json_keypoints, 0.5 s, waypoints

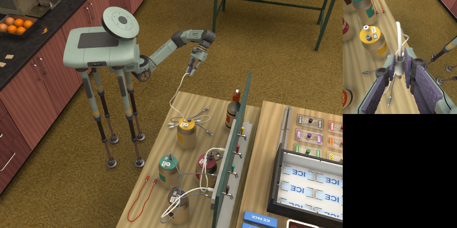R 563 -226 412, -49 -50 -71, -71 70 0, 15. Base. Camera 432 -1837 1822, 0 67 -75, 100 -4 -4
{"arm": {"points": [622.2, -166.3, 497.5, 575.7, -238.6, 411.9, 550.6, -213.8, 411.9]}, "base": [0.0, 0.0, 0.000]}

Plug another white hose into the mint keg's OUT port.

{"arm": {"points": [581.3, -114.4, 581.8, 548.2, -213.6, 522.1, 529.9, -205.4, 522.1]}, "base": [0.0, -0.2, 0.000]}
